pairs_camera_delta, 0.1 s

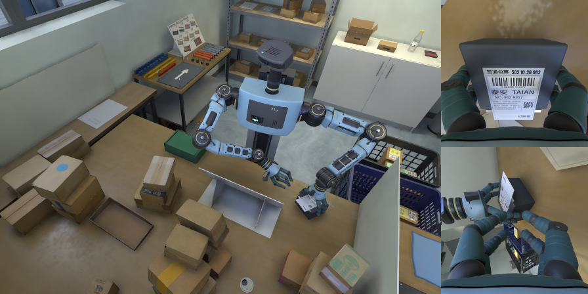R 354 192 1321, 74 67 4, -43 43 79, 23, tips 19 -19 131, 19 20 131, -19 19 131, -19 -19 131. L 485 291 1310, -3 70 71, 42 66 -63, 112, tips 19 68 128, 19 -72 127, -19 -72 127, -19 69 128. Base. Camera 1186, 3 -70 -72

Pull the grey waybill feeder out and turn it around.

R: position x=+0 y=+0 z=+0 rotation rx=-0.1 ry=+0.0 rz=+0.0 grip=+1 thumb thumb_x=+0 thumb_y=-1 thumb_z=+0 index index_x=+0 index_y=+0 index_z=+0 middle middle_x=+0 middle_y=+0 middle_z=+0 ring ring_x=+0 ring_y=-1 ring_z=+1 | L: position x=-1 y=-5 z=-4 rotation rx=+0.0 ry=+12.4 rz=+13.0 grip=-2 thumb thumb_x=+0 thumb_y=-29 thumb_z=+6 index index_x=+0 index_y=+52 index_z=+7 middle middle_x=+0 middle_y=+54 middle_z=+6 ring ring_x=+0 ring_y=-51 ring_z=+5 | base forward=+0 left=+0 turn_left=+0.0
